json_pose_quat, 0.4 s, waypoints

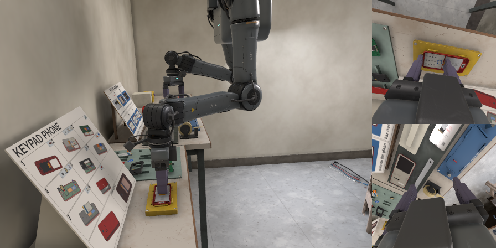R 284 -242 975, 0 0 -100, -71 -71 0, 94. L 325 458 833, 0 0 -100, 0 100 0, 54. Base. Camera 265 1272 1213, -2 -97 -24, -100 3 -5
{"right": {"position": [0.284, -0.242, 0.975], "rotation": [0.001, 0.924, -0.383, 0.001], "gripper": 0.094}, "left": {"position": [0.325, 0.458, 0.833], "rotation": [0.002, -0.002, 1.000, -0.001], "gripper": 0.054}, "base": [0.000, 0.000, 0.000]}

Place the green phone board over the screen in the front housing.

{"left": {"position": [0.325, 0.449, 0.852], "rotation": [0.002, 0.041, 0.999, 0.000], "gripper": 0.033}}
